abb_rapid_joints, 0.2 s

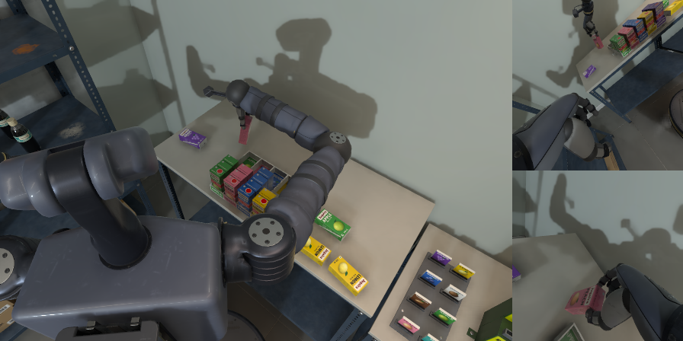R joints 83 39 -79 90 49 -83 69, 654 -215 146, 0 0 -100, 95 -32 1, 27, tips 15 18 124, 15 75 125, 7 44 64, -10 41 58, -22 42 52. L joints 113 99 -103 127 106 -65 -21, 380 338 180, 0 0 -100, -67 74 0, 37, tips 15 -11 124, 15 -83 125, 6 -43 74, -10 -40 66, -22 -39 59. Torso joints 717. Camera -191 -190 877, 64 -4 -77, -8 -100 -1
T_ROB_R: MoveAbsJ [82.6,39.2,-78.6,90.3,49.5,-83.0,69.1], vmax, fine, tool0;
T_ROB_R: g_MoveTo 26.7;
T_ROB_R: Set_thumb [14.8,18.1,124.0];
T_ROB_R: Set_index [15.0,75.4,125.4];
T_ROB_R: Set_middle [6.7,44.2,64.5];
T_ROB_R: Set_ring [-9.9,41.4,57.9];
T_ROB_R: Set_little [-21.7,41.5,52.1];
T_ROB_L: MoveAbsJ [112.6,98.7,-102.6,126.6,105.9,-64.8,-21.1], vmax, fine, tool0;
T_ROB_L: g_MoveTo 36.7;
T_ROB_L: Set_thumb [15.2,-11.2,124.3];
T_ROB_L: Set_index [14.8,-82.5,125.4];
T_ROB_L: Set_middle [6.5,-43.3,73.9];
T_ROB_L: Set_ring [-10.1,-40.4,65.7];
T_ROB_L: Set_little [-21.6,-39.1,59.1];
Set_torso [716.6];

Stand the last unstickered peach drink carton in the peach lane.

T_ROB_R: MoveAbsJ [81.4,46.5,-76.7,97.9,54.7,-76.3,56.4], vmax, fine, tool0;
T_ROB_R: g_MoveTo 11.6;
T_ROB_R: Set_thumb [15.0,25.1,122.9];
T_ROB_R: Set_index [15.5,68.8,124.6];
T_ROB_R: Set_middle [6.7,44.4,64.5];
T_ROB_R: Set_ring [-10.0,41.6,57.8];
T_ROB_R: Set_little [-21.1,41.1,52.2];
T_ROB_L: MoveAbsJ [112.6,98.7,-102.6,126.7,105.9,-64.8,-21.2], vmax, fine, tool0;
T_ROB_L: g_MoveTo 36.9;
T_ROB_L: Set_thumb [15.3,-11.0,124.3];
T_ROB_L: Set_index [14.9,-82.7,125.4];
T_ROB_L: Set_middle [6.5,-44.0,73.4];
T_ROB_L: Set_ring [-10.2,-41.0,65.2];
T_ROB_L: Set_little [-21.3,-39.2,58.5];
